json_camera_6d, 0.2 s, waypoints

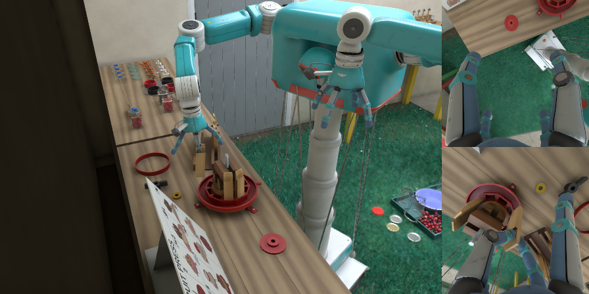R -75 0 1205, 12 83 54, -21 -51 83, 2, tips 0 -8 123, 83 0 119, 0 7 123, -76 0 121. L 295 -82 899, 3 85 52, -70 -35 62, 126, tips 0 73 123, 73 0 123, 0 -73 123, -73 0 123. Base. Camera 1664, -3 -85 -53
{"right": {"position": [-0.075, 0.000, 1.205], "rotation": [-0.970, 0.214, -0.112, -0.208, -0.510, 0.834], "gripper": 0.002, "thumb": [0.000, -0.008, 0.123], "index": [0.083, 0.000, 0.119], "middle": [0.000, 0.007, 0.123], "ring": [-0.076, 0.000, 0.121]}, "left": {"position": [0.295, -0.082, 0.899], "rotation": [-0.709, 0.387, -0.590, -0.705, -0.353, 0.615], "gripper": 0.126, "thumb": [0.000, 0.073, 0.123], "index": [0.073, 0.000, 0.123], "middle": [0.000, -0.073, 0.123], "ring": [-0.073, 0.000, 0.123]}, "base": [0.000, 0.000, 0.000]}

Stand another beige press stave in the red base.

{"right": {"position": [-0.070, 0.029, 1.159], "rotation": [-0.968, 0.017, 0.252, 0.208, -0.513, 0.833], "gripper": 0.000, "thumb": [0.000, 0.007, 0.112], "index": [0.085, 0.000, 0.118], "middle": [0.000, -0.016, 0.107], "ring": [-0.075, 0.000, 0.122]}, "left": {"position": [0.295, -0.082, 0.899], "rotation": [-0.709, 0.388, -0.590, -0.705, -0.353, 0.615], "gripper": 0.126, "thumb": [0.000, 0.073, 0.123], "index": [0.073, 0.000, 0.123], "middle": [0.000, -0.073, 0.123], "ring": [-0.073, 0.000, 0.123]}, "base": [0.000, 0.000, 0.000]}
